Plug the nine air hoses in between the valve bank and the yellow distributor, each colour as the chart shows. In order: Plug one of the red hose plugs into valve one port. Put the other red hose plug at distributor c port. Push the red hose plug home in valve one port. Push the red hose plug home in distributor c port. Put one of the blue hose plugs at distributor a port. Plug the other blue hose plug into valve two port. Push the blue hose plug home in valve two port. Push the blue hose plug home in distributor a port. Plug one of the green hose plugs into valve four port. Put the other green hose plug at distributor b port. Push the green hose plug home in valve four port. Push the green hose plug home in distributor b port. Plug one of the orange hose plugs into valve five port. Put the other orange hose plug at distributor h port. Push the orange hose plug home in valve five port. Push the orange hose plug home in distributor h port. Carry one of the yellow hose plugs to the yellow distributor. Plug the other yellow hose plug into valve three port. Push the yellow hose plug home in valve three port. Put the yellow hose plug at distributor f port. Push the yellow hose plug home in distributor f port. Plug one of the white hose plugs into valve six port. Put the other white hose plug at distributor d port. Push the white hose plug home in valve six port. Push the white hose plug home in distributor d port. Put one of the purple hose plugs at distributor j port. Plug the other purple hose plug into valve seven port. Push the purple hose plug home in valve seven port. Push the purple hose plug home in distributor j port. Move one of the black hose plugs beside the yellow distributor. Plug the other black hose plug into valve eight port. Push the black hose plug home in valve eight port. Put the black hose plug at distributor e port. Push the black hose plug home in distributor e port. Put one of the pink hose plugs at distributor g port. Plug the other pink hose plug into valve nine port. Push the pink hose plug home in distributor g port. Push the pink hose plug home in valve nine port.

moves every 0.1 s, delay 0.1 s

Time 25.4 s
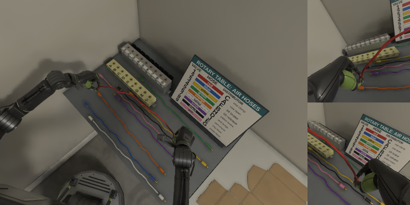C566 R528728308472594520556499583001t516535624i516559625m506545562r490543555l478542551e513682202 L430728369533594488455504411002t515465624i516442626m507455562r490458556l478458551e341710315

R473495527506503507500 L499499499498486493500e497507497
R462492519505506505500t502518494 L497498492500483496500
R458491517505507505500 L496498489500483497500
R459492518505507505500e500509513 L497498489500483497500r500499500
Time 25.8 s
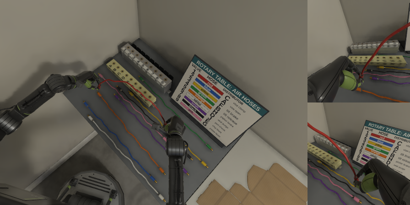C566 R513726319464589530561498579001t516535624i516558625m506545562r490543555l478542551e513688208 L430728368542591495477505403002t515465624i516442626m507455562r490458556l478458551e339714313

R460493519505506504500t501519493 L498500490500482498500
R460493519505506505500 L498500491500482498500t503480493i504520492
R460493519504507505500 L498499491500482497500t503477490i505524489
R464492516504506504500 L498498492500485498500t504473488i505527487
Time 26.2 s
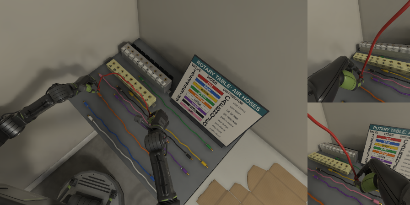C566 R495723328461584539569498572001t515535624i516559625m506545562r490543555l478542551e513694216 L429728364545589508506506400001t515465624i517442626m507455562r490457556l478458551e343719310

R472494512503504503500 L497499493500488499500t504470486i504530484
R482496507502503502500 L498499495500493499500t504471487i506529485
L499499498500497499500t503479492i504522491r500499499
R498499500 L499499499500499500500t503483494i503518493
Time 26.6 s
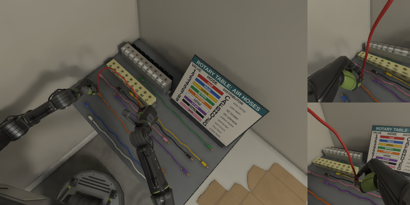C566 R487721332461581544573498569001t515535624i516559625m506545562r490543555l478542551e511698221 L429728363546588513518505402001t514465624i516442626m507455562r490457556l478458551e345720308

Lr500500499
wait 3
R498499499
hold
hold
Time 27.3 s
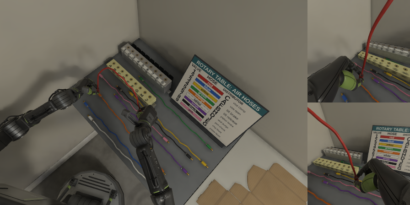C566 R487722332461581544572498569001t515535624i516559625m506545562r490543555l478542551e511698221 L429728363545588513518505402002t515465624i517442626m507455562r490457555l478458551e345720308

B501499500
B505495503
R499499499 B514488509
B524479516
B533471521
